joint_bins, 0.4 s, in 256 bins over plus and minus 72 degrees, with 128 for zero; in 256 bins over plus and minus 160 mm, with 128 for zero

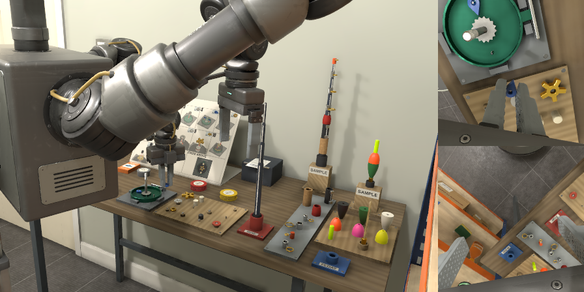R joints 142 43 -112 139 -71 36 -160, 356 -270 313, -1 0 -100, 26 97 0, 110. L joints 96 18 -111 114 -70 -3 83, 449 131 61, 1 -1 -100, 98 -19 1, 13. Torso joints 703. Camera -195 -827 561, 64 71 -31, 75 -66 4

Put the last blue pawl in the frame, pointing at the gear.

128 128 128 128 128 128 128 255 129 137 128 141 127 125 176 0 129
